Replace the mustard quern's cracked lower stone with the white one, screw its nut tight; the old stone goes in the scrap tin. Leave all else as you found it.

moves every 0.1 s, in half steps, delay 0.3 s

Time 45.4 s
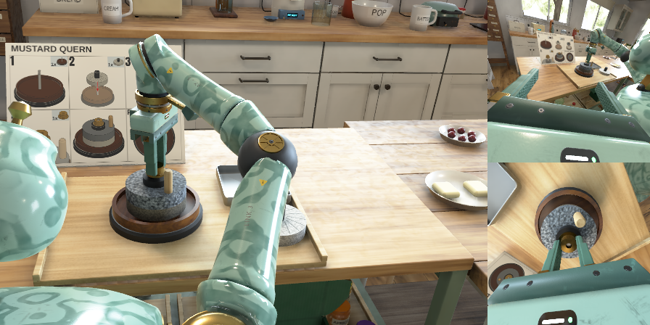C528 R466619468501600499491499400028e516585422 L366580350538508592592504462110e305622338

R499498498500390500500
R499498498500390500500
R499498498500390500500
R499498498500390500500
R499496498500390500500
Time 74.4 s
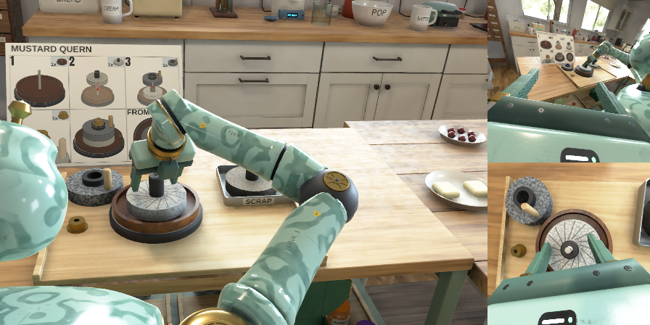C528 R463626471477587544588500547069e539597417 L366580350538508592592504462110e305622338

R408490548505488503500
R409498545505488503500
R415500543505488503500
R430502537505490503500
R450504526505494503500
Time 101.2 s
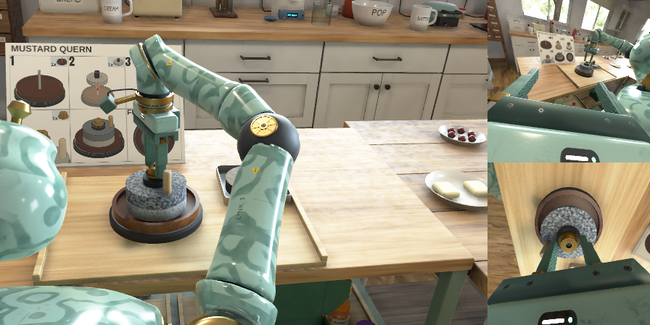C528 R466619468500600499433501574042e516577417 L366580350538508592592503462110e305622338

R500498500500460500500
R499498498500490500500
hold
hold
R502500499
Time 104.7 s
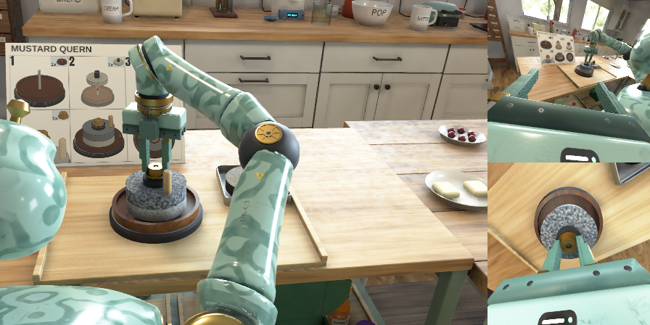C528 R466620468501600499594499466029e517582420 L366580350538508592592503462110e305622339

R504500499500608500500
R501500497500608500500
R501500497500608500500
R503500497500608500500
R503500497500608500500
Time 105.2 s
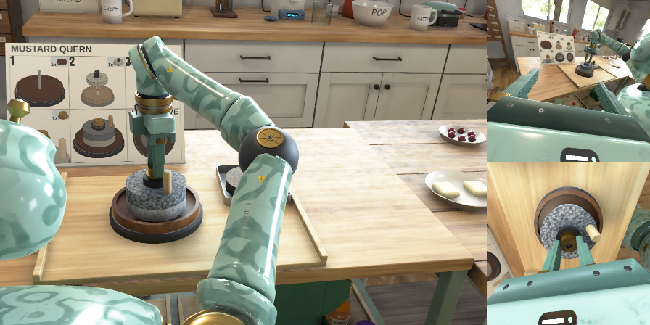C528 R466620468501600499521499402029e517584421 L366581350538508592592503462110e305622339

R503500497500608500500
R503500497500608500500
R503500497500608500500
R503500497500584500500e499518509
R503500497500542500500
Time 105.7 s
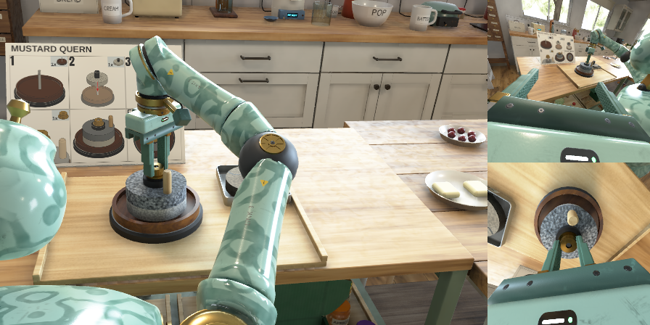C528 R466620468500600499429500430029e517587422 L366581350538508592592503462110e305622339

hold
hold
R503500497498498501513
hold
hold
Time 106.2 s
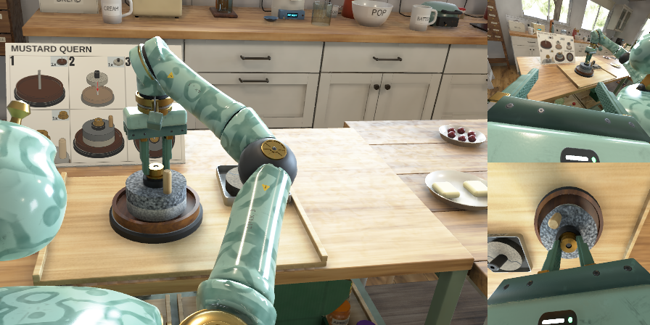C528 R466620468500600500407500463029e517590423 L366580350538508592592503462110e305622338

hold
R499500498500492500500
R500498500500456500500
R500498500502416499500
R499498498502396499500
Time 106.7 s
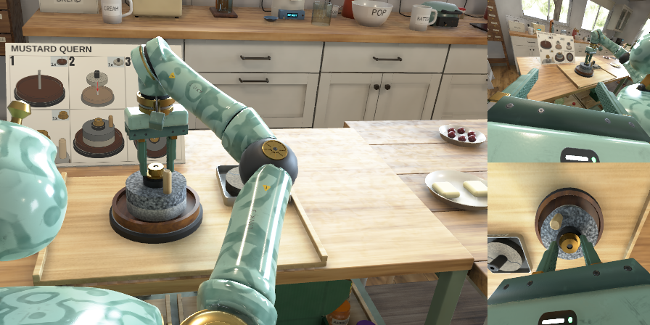C528 R466620468500600499408500460042e517590423 L366580350538508592592503462110e305622338

R501498497500392500500
R502498499500392500500
R500498500500392500500
R499498498500392500500
R499496498500392500500
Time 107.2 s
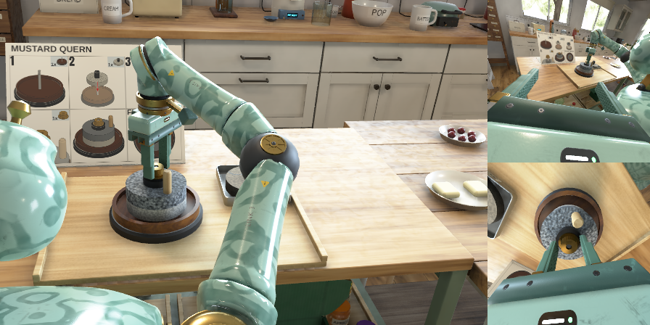C528 R466620468501600499475499403042e517586422 L366580350538508592592503462110e305622338

R500498500500392500500
R500498500502392499500
R499498498502392499500
R501498497500392500500
R502498499500392500500
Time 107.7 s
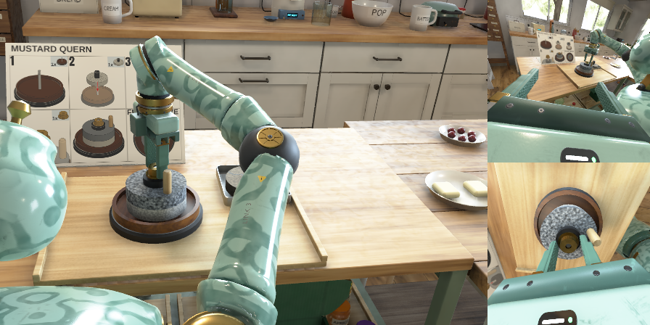C528 R466620468501600499569499428042e517583420 L366580350538508592592503462110e305622338

R500498500500392500500
R499498498500392500500
R499498498500392500500
R500498500500392500500
R500498500500392500500
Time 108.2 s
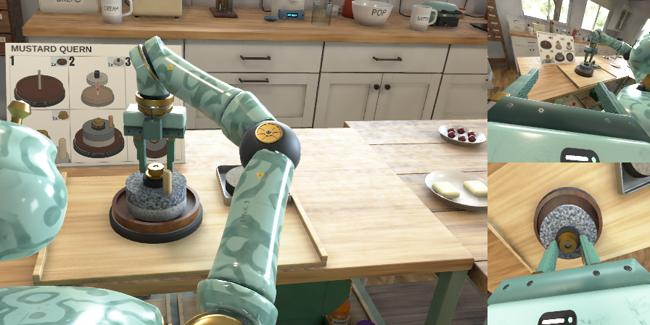C528 R466620468501600500598499520042e517580419 L366580350538508592592503462110e305622338

R499498498500392500500
R502498499501392502500
R502498499500392500500
R502500499500392500500
R499500498500392500500
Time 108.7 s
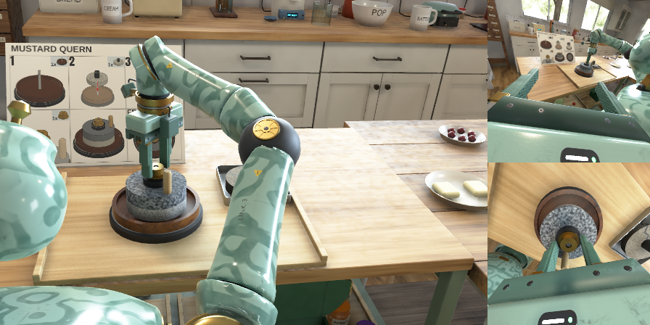C528 R466620468500600500535500594042e517578418 L366580350538508592592503462110e305622338

R499498498500394500500
R499498498500392500500
R500498500500392500500
R502498499502392499500
R501498497500400500500
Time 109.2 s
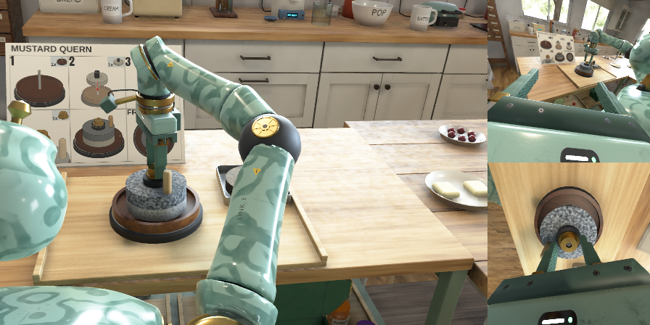C528 R466620468500600499439501579042e516577417 L366580350538508592592503462110e305622338

R499498498500438500500
R500498500500478500500
hold
hold
hold
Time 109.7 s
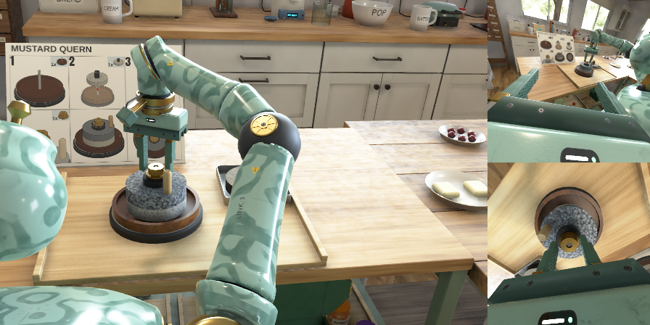C528 R466620468500600499403500523042e516576417 L366580350538508592592503462110e305622338

R499500498
R499500498500500500460
R502500499500500500460
R502498499500500500471
hold
R502498499500524500500
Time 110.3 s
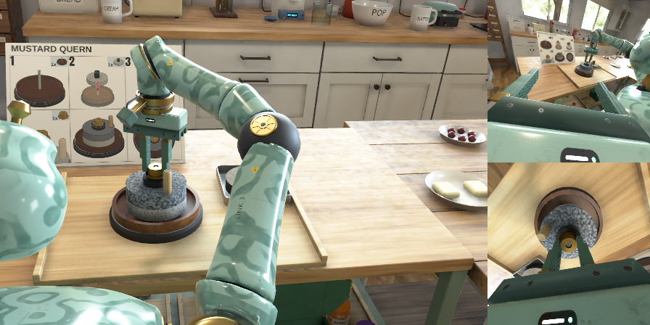C528 R466620468500600499403500523029e516576417 L366580350538508592592503462110e305622338

R502498499500568500500
R502500499500598500500
R502500499500606500500
R502500499500608500500
R502500499500608500500
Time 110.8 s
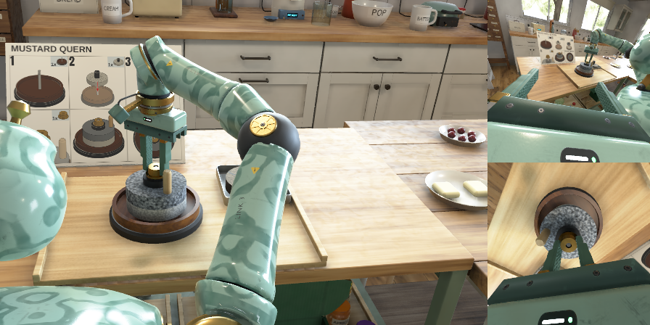C528 R466620468500600499421501561028e516577417 L366580350538508592592503462110e305622338

R502500499500608500500
R502500499500608500500
R502500499500610500500
R502500499500608500500
R502500499500608500500
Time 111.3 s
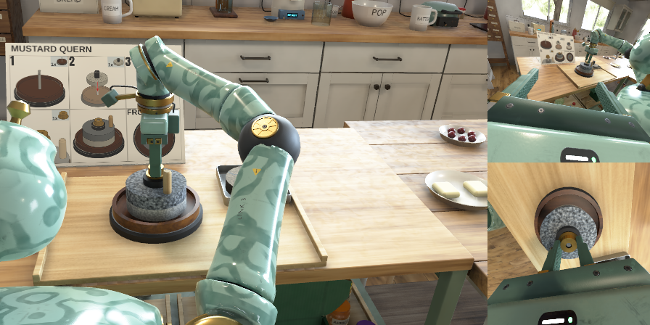C528 R466620468500600500509500600028e516578418 L366580350538508592592503462110e305622338

R502500499500608500500
R502500499500608500500
R502500499500608500500e504514505
R504500499500608500500
R504500499500610500500
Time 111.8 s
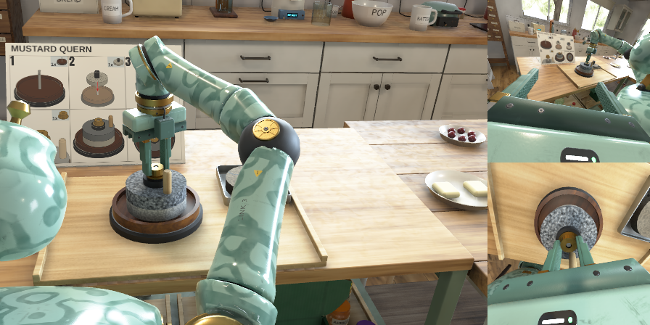C528 R466620468501600500589499545028e516579419 L366580350538508592592503462110e305622338

R501500497500610500500
R501500497500608500500
R501500497500608500500
R503500497500608500500
R503500497500608500500
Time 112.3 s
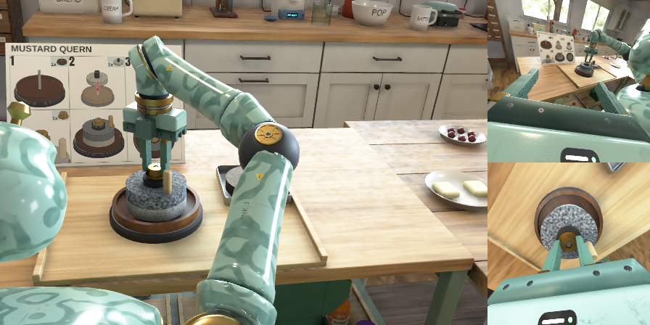C528 R466620468501600499585499448028e517582420 L366580350538508592592503462110e305622338

R503500497500608500500
R501500497501608502500
R501500497500608500500
R503500497500608500500
R503500497500608500500
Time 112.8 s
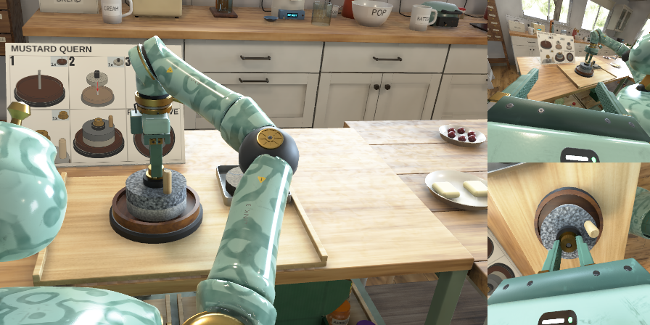C528 R466620468501600499501499400028e517585421 L366581350538508592592503462110e305622338

R503502497500608500500
R503502497500608500500
R501502497498584501500e500520506
R503502497498540501500
hold
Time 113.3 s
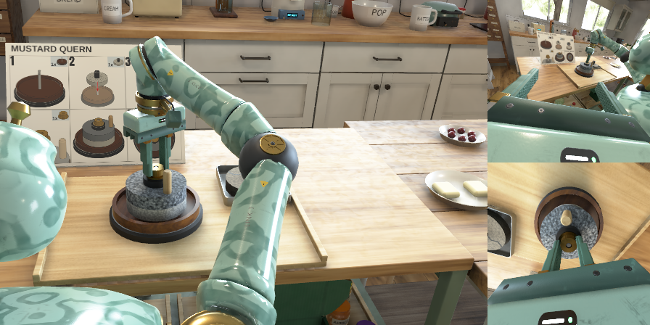C528 R466620468501600499416500446028e517588423 L366581350538508592592503462110e305622338

hold
R503502497500500500500
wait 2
R503502497498500501513
hold
R501500497500498500500
hold
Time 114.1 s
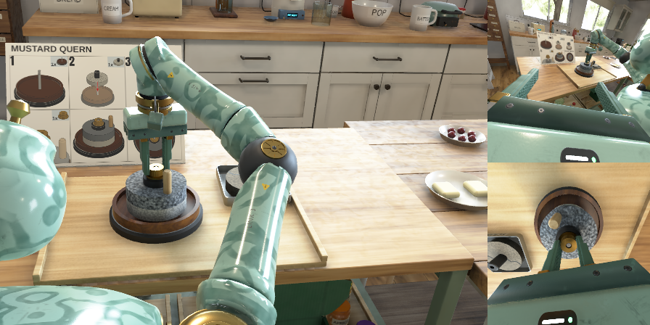C528 R466620468500600499407500462028e517589423 L366581350538508592592503462110e305622338

R499498498500476500500
R500498500500434500500
R500498500500404500500
R499498498500394500500
R502498499502394499500
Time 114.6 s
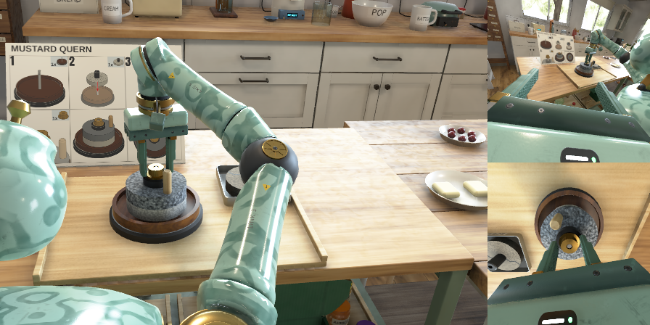C528 R466620468500600499413499450041e517589423 L366580350538508592592503462110e305622338

R502498499502394499500
R500498500500394500500
R499498498500394500500
R499498498500394500500
R502498499500394500500
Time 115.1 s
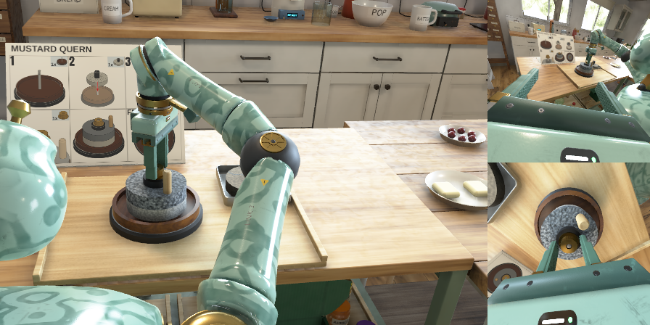C528 R466620468501600499494499400041e517585421 L366580350538508592592504462110e305622338

R500498500500396500500
R499498498500396500500
R500498500502394499500
R500498500501394502500
R502498499500394500500
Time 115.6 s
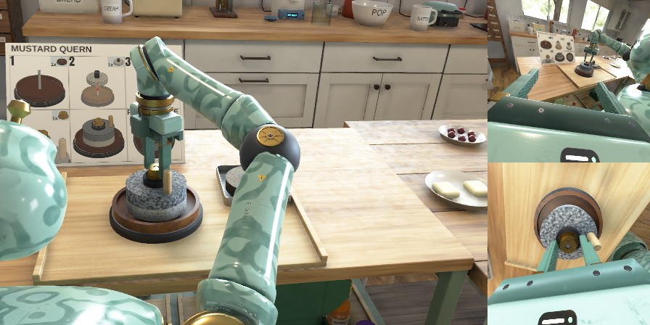C528 R466620468501600499580498440041e517582420 L366580350538508592592503462110e305622338

R501498497500394500500
R499498498500394500500
R500498500502394499500
R500500500500394500500
R499498498500394500500
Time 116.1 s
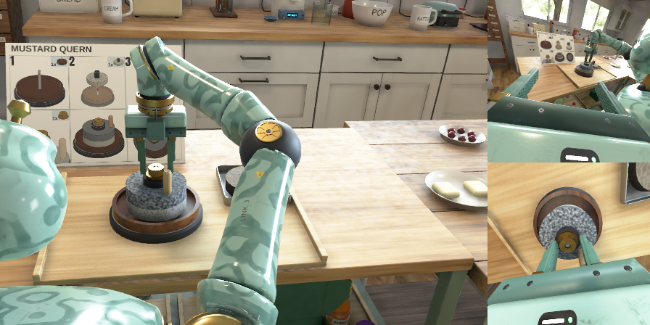C528 R466620468501600499594500534041e517580419 L366580350538508592592503462110e305622338

R499498498500394500500
R501498497500394500500
R502498499500394500500
R500498500500394500500
R500500500500394500500
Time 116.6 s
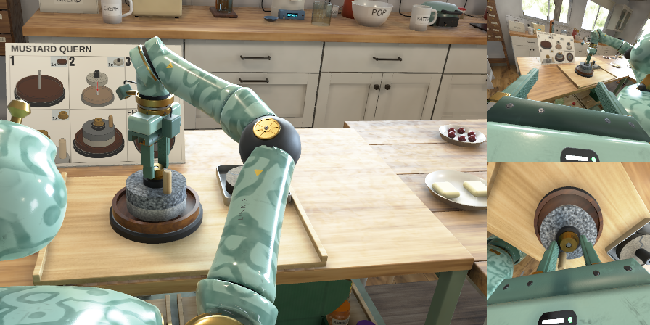C528 R466620468501600500523500597041e517578418 L366580350538508592592503462110e305622338

R499500498500394500500
R501498497500418500500
R502498499500460500500
hold
hold
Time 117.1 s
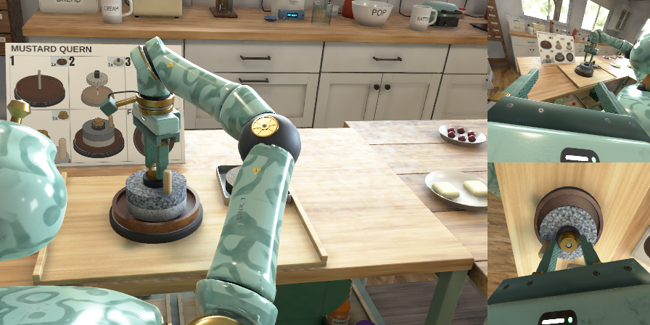C528 R466620468500600499432501573041e516577417 L366580350538508592592503462110e305622338

R499498498
hold
hold
R499496498
hold
R499498498
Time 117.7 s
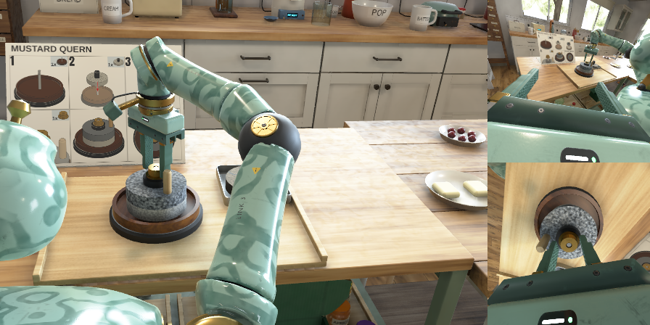C528 R466620468500600499425501566041e516577417 L366580350538508592592503462110e305622338

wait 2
R499498498500500500460
R499498498500500500460
R500500500500500500460
hold
R502500499500524500500
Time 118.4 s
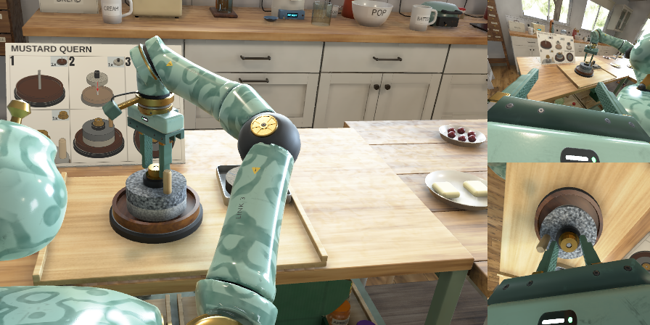C528 R466620468500600499425501566029e516577417 L366580350538508592592503462110e305622338

R502500499500566500500
R502500499500594500500
R502500499500604500500
R502500499500606500500
R501500497500606500500
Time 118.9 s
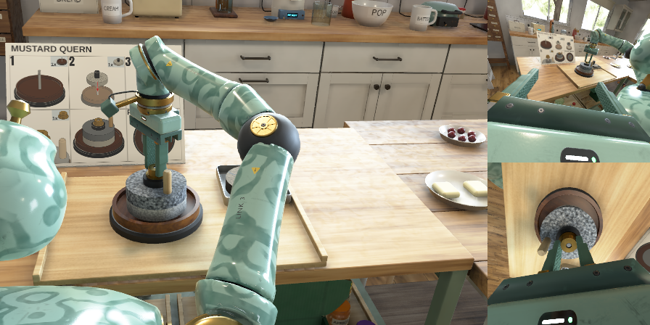C528 R466620468500600499450501586028e516577417 L366580350538508592592503462110e305622338

R501500497500606500500
R501500497500606500500
R501500497500606500500
R501500497500604500500
R501500496500604500500
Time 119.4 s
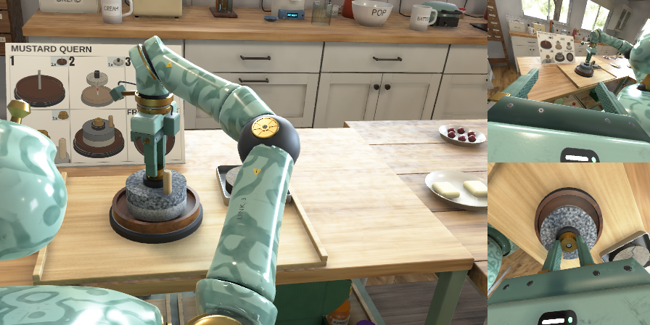C528 R466620468501600500544500590028e516578418 L366581350538508592592503462110e305622338

R501500496500606500500e506514505
R501500496500606500500
R501500496498604501500
R501500496499604503500
R501500496501606502500
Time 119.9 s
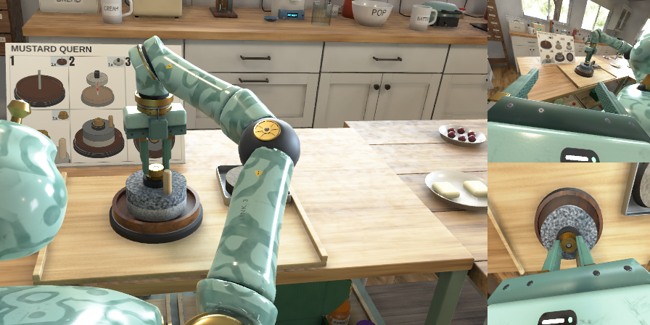C528 R466620468501600500599499513028e517581419 L366581350538508592592503462110e305622338

R501500496500606500500
R499500496498606501500
R499500496498596501500
R499500496498582501500
R499500496498574501500
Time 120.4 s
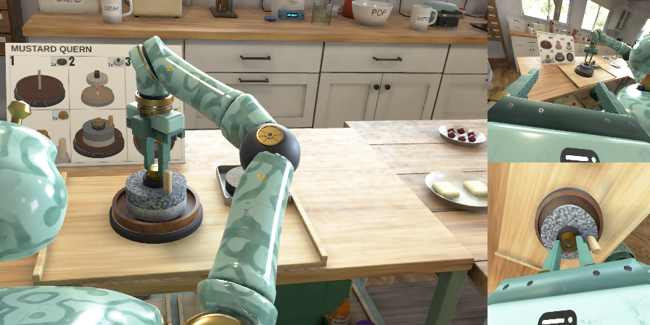C528 R466620468501600500565499424028e517583420 L366580350538508592592503462110e305622338

R499500496498570501500
R499500496500572500500
R501500496500574500500
R501500496498572501500
R501500496498570501500
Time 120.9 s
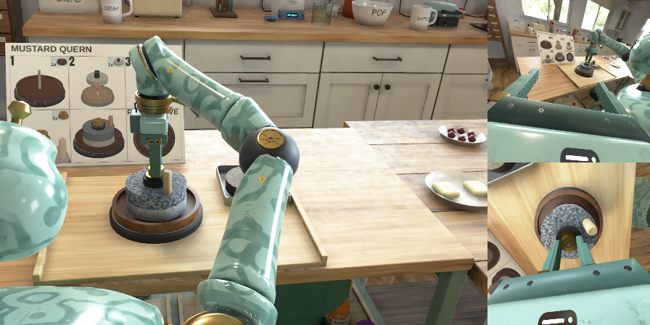C528 R466620468501600499498499400030e517585421 L366581350538508592592503462110e305622338

R501500496500556500500
R501500496500530500500
hold
hold
R499500498498500501517
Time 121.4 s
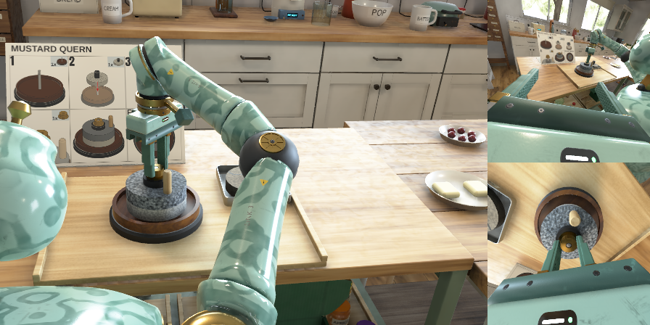C528 R466620468501600500444500417030e517586422 L366580350538508592592503462110e305622338

hold
hold
hold
R501494497
R501472497
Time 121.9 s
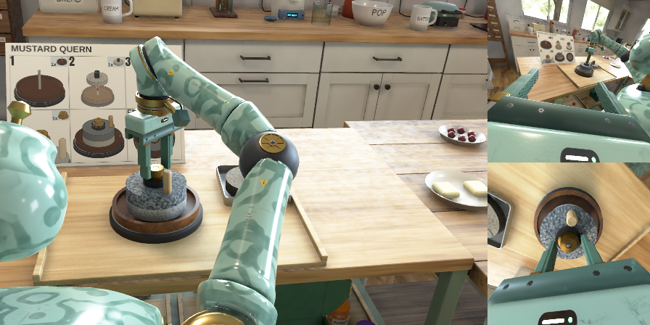C528 R466620468500600499442499418046e517586422 L366580350538508592592503462110e305622338

R499444498503500501500
R501422497509500503500
R507412496518500505500
R517414488525500507500
R530424476532500509500
R543440463535500510500
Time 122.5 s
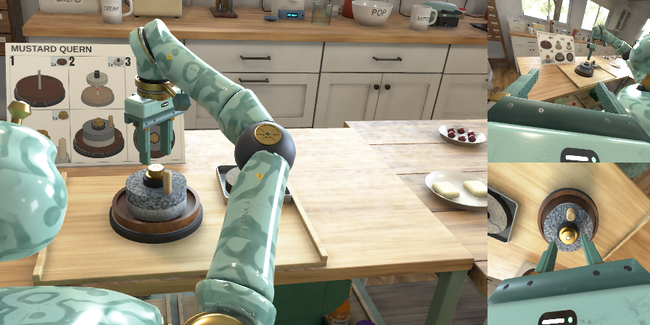C528 R466608468499600503442502418046e516578418 L366580350538508592592503462110e305622338

R550454457532500509500
R546470460525500507500e575518472
R536482468519500507500
R519492481509500503500
R506498494
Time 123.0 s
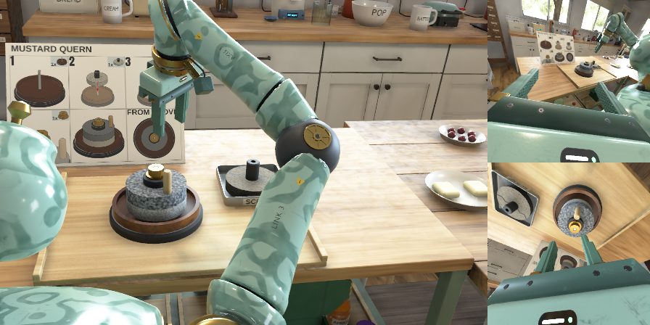C528 R476591460491594532441521422046e535577410 L366580350538508592592504462110e305622338

hold
hold
R501500497500500500500
hold
hold
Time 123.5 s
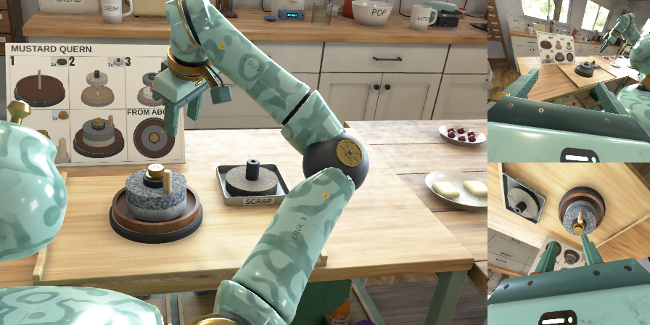C528 R480589457489592538441525423046e539579408 L366581350538508592592503462110e305622338

hold
hold
hold
hold
hold
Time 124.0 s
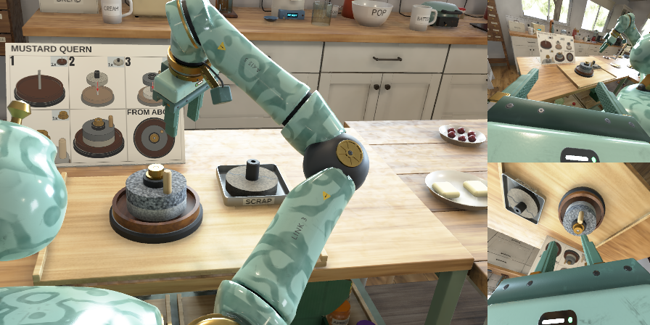C528 R480590457489592538441525423046e540579408 L366580350538508592592504462110e305622338

hold
hold
hold
hold
hold
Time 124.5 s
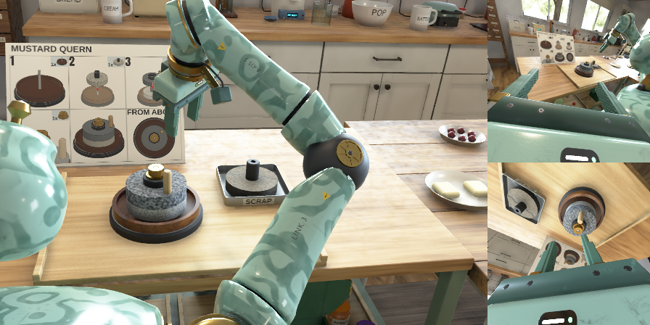C528 R480590457489592538441525423046e539579408 L366580350538508592592504462110e305622338

done
